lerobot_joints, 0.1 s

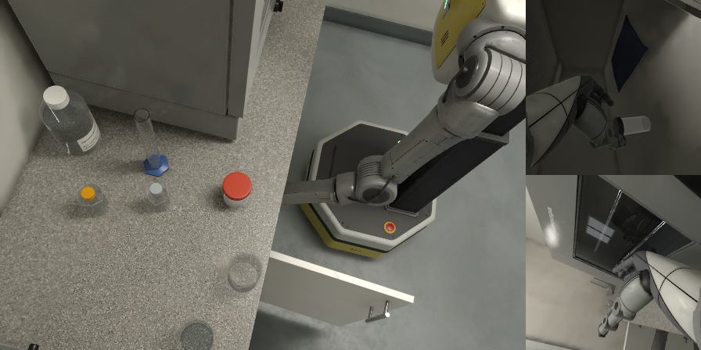R joints 23 20 -11 135 -115 57 -91, 416 37 728, -21 97 10, 97 22 -14, 104, tips 9 -10 133, 25 112 135, 7 113 135, -11 113 131. L joints 10 13 1 52 -94 34 33, 634 277 109, 67 16 -73, -29 96 -5, 44, tips 12 -10 134, 16 -92 136, 7 -47 80, -11 -43 71. Torso joints 785. Camera 459 842 1455, 0 -39 -92, -97 -22 10
{"right_j1.pos": 23.3, "right_j2.pos": 20.2, "right_j3.pos": -10.5, "right_j4.pos": 135.0, "right_j5.pos": -115.3, "right_j6.pos": 57.4, "right_j7.pos": -90.7, "right_grip.pos": 100, "right_thumb_x.pos": 8.8, "right_thumb_y.pos": -9.9, "right_thumb_z.pos": 133.1, "right_index_x.pos": 24.9, "right_index_y.pos": 112.2, "right_index_z.pos": 134.9, "right_middle_x.pos": 6.5, "right_middle_y.pos": 112.7, "right_middle_z.pos": 135.4, "right_ring_x.pos": -11.4, "right_ring_y.pos": 113.1, "right_ring_z.pos": 131.4, "left_j1.pos": 9.8, "left_j2.pos": 13.3, "left_j3.pos": 0.9, "left_j4.pos": 51.6, "left_j5.pos": -94.3, "left_j6.pos": 34.2, "left_j7.pos": 33.3, "left_grip.pos": 42, "left_thumb_x.pos": 11.9, "left_thumb_y.pos": -9.7, "left_thumb_z.pos": 134.1, "left_index_x.pos": 16.3, "left_index_y.pos": -92.3, "left_index_z.pos": 135.9, "left_middle_x.pos": 6.6, "left_middle_y.pos": -46.8, "left_middle_z.pos": 79.7, "left_ring_x.pos": -10.7, "left_ring_y.pos": -43.3, "left_ring_z.pos": 71.3, "t1.pos": 784.9}

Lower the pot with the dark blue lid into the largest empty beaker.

{"right_j1.pos": 23.3, "right_j2.pos": 20.2, "right_j3.pos": -10.5, "right_j4.pos": 135.0, "right_j5.pos": -115.2, "right_j6.pos": 57.3, "right_j7.pos": -90.7, "right_grip.pos": 100, "right_thumb_x.pos": 8.8, "right_thumb_y.pos": -9.9, "right_thumb_z.pos": 133.1, "right_index_x.pos": 24.9, "right_index_y.pos": 112.2, "right_index_z.pos": 134.9, "right_middle_x.pos": 6.5, "right_middle_y.pos": 112.7, "right_middle_z.pos": 135.4, "right_ring_x.pos": -11.4, "right_ring_y.pos": 113.0, "right_ring_z.pos": 131.4, "left_j1.pos": 12.7, "left_j2.pos": 12.5, "left_j3.pos": 2.1, "left_j4.pos": 46.2, "left_j5.pos": -92.1, "left_j6.pos": 34.3, "left_j7.pos": 28.9, "left_grip.pos": 42, "left_thumb_x.pos": 12.3, "left_thumb_y.pos": -9.5, "left_thumb_z.pos": 134.1, "left_index_x.pos": 16.4, "left_index_y.pos": -92.4, "left_index_z.pos": 135.9, "left_middle_x.pos": 7.2, "left_middle_y.pos": -47.3, "left_middle_z.pos": 79.1, "left_ring_x.pos": -10.6, "left_ring_y.pos": -43.3, "left_ring_z.pos": 71.4, "t1.pos": 784.9}
